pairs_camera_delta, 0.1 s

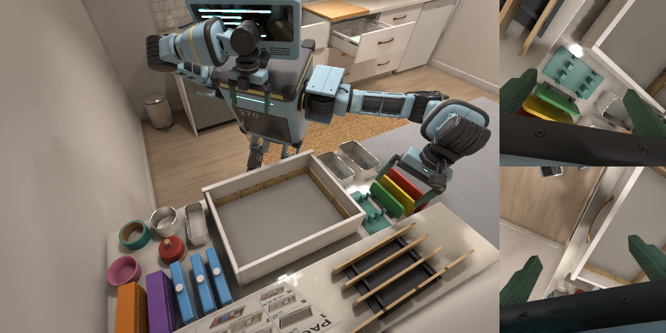R 2 -203 789, 6 68 73, 89 30 -35, 110. L 428 65 683, -22 64 73, -75 -59 29, 110. Base. Camera 802, -6 -68 -73

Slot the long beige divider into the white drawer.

R: position x=+0 y=+0 z=+0 | L: position x=-12 y=+29 z=-1 rotation rx=-0.3 ry=+4.7 rz=+3.2 | base forward=+0 left=+0 turn_left=+0.0
